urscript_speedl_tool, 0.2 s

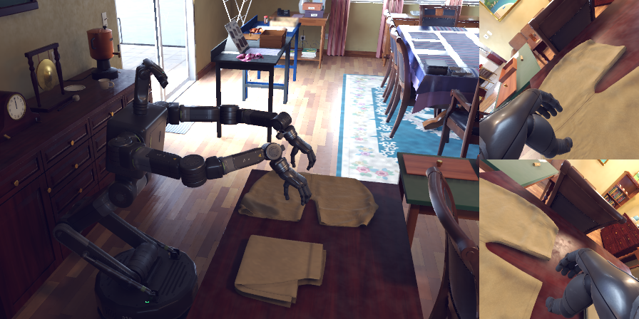R 224 919 1535, 0 100 0, 95 0 -32, 50, tips 15 14 124, 21 79 125, 4 80 126, -12 80 121, -28 82 110. L 280 918 1817, 0 100 0, -94 0 33, 50, tips 15 -14 125, 21 -79 125, 4 -79 125, -12 -80 121, -27 -82 109. Base. Camera 1026, 0 44 90, 100 0 0

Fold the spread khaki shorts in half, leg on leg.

speedl(in_tool([0.000, -0.008, -0.006, 0.00, 0.00, 0.00]), a=5) # right
rq_move(122) # right
set_thumb([0.000, 0.000, 0.000]) # right
set_index([0.000, 0.000, 0.000]) # right
set_middle([0.000, 0.000, 0.000]) # right
set_ring([0.000, 0.000, 0.000]) # right
set_little([0.000, 0.000, 0.000]) # right
speedl(in_tool([-0.001, 0.007, -0.006, 0.00, 0.00, 0.00]), a=5) # left
rq_move(123) # left
set_thumb([0.000, 0.000, 0.000]) # left
set_index([0.000, 0.000, 0.000]) # left
set_middle([0.000, 0.000, 0.000]) # left
set_ring([0.000, 0.000, 0.000]) # left
set_little([0.000, 0.000, 0.000]) # left
set_base([0.038, -0.005, 0.02])
